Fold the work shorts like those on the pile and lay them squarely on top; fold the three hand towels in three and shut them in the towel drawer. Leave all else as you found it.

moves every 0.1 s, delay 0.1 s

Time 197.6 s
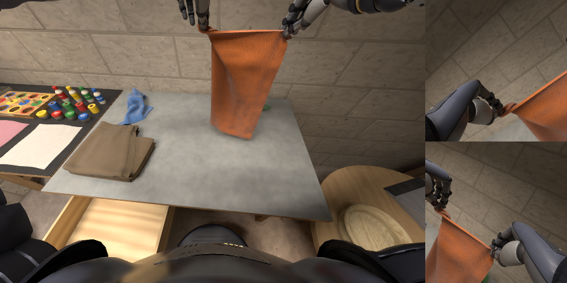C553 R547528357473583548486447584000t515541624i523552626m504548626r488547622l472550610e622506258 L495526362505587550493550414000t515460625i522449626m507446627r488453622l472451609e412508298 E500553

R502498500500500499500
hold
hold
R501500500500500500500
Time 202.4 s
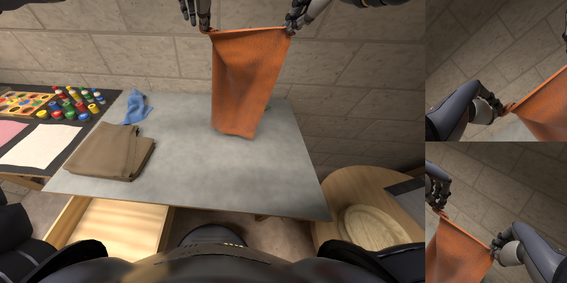C553 R548526357476583550485446583000t515541624i523552626m504548625r488547622l472550610e622507258 L495526362505587550492550414000t515460625i522449626m507446627r488453622l472451609e412508298 E500553

hold
hold
hold
hold
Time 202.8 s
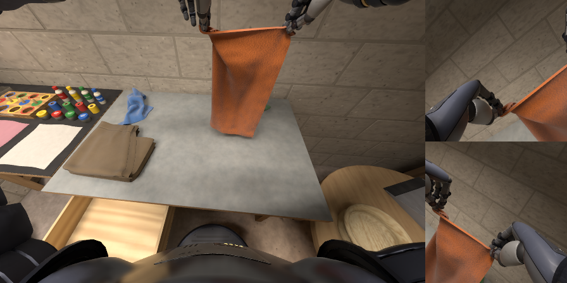C553 R548526357476583550485446583000t515541624i523552626m504548625r488547622l472550610e622507258 L495526362505587550492550414000t515460625i522449626m507446627r488453622l472451609e412508298 E500553

hold
hold
hold
hold
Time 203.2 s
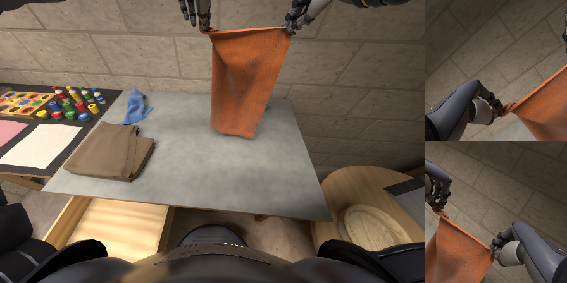C553 R548526357476583550485446583000t515541624i523552626m504548625r488547622l472550610e622507258 L495526362505587550492550414000t515460625i522449626m507446627r488453622l472451609e412508298 E500553

hold
hold
hold
hold
hold
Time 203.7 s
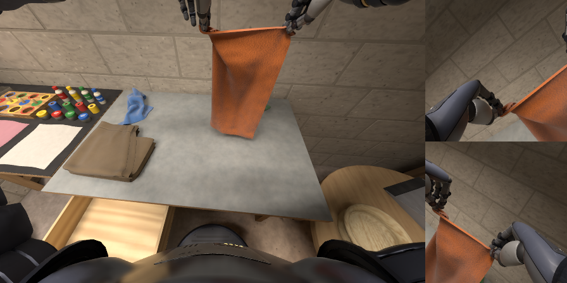C553 R548526357476583550485446583000t515541624i523552626m504548625r488547622l472550610e622507258 L495526362505587550492550414000t515460625i522449626m507446627r488453622l472451609e412508298 E500553

hold
hold
R499497500 L500506500500502500500
R497494500500501500500e499501504 L503512500499504501500
R494491501500502500500e498501508 L506519500498507501500
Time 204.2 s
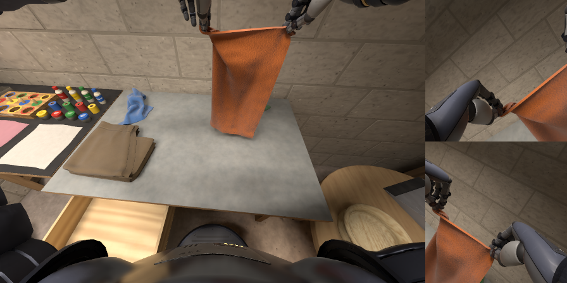C553 R547526357476583550485446583000t515541624i523552626m504548625r488547622l472550610e622507258 L496527362506587550491550414000t515460625i522449626m507446627r488453622l472451609e412508298 E500553

R492489501e497501510 L510523500498509500500
R490488501499502500500e495498510 L513527499497509499500
R489488500499502499500e493497511 L515529498496508497500
R488488500500502499500e492496512 L515529498495506493500
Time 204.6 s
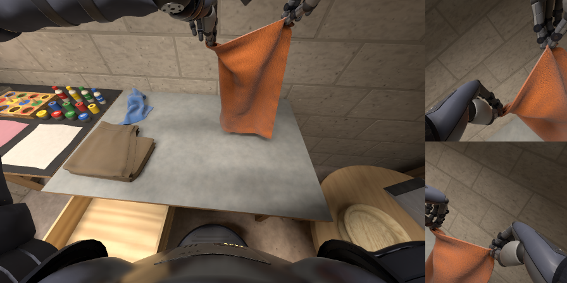C553 R544521357478584550488447584000t515541624i523552626m504548625r488547622l472550610e620506263 L501538361512588545480547414000t515460625i522449626m507446627r488453622l472451609e411515302 E500553

R488489500500503498500e490492509 L515529498495503490500
R489491501500503498500 L514527498495501489500
R490491501500502498500 L513524498495501489500
R492492500500501498500 L511519498495501491500
